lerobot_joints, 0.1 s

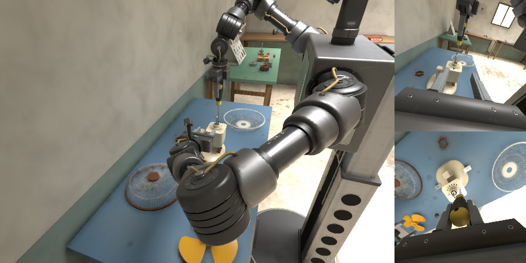R joints 125 13 -115 114 -61 25 25, 457 -96 331, 0 1 -100, -27 -96 -1, 33. L joints 76 60 -107 116 -1 31 -119, 440 140 271, 0 -98 -18, -100 0 0, 50. Torso joints 750. Base. Camera 206 800 728, 32 -77 -55, -93 -36 -3
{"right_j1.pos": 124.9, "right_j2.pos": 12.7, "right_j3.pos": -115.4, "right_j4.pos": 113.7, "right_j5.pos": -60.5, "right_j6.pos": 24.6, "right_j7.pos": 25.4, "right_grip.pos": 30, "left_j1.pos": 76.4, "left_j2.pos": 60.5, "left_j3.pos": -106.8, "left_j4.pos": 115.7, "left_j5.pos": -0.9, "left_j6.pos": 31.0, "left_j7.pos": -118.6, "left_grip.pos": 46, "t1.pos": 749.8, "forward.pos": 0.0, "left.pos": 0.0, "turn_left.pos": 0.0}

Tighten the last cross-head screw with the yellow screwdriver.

{"right_j1.pos": 126.4, "right_j2.pos": 11.9, "right_j3.pos": -117.7, "right_j4.pos": 113.8, "right_j5.pos": -57.9, "right_j6.pos": 25.2, "right_j7.pos": -3.1, "right_grip.pos": 18, "left_j1.pos": 76.3, "left_j2.pos": 60.5, "left_j3.pos": -106.8, "left_j4.pos": 115.7, "left_j5.pos": -0.8, "left_j6.pos": 31.0, "left_j7.pos": -118.7, "left_grip.pos": 46, "t1.pos": 750.2, "forward.pos": 0.1, "left.pos": 0.0, "turn_left.pos": 0.0}
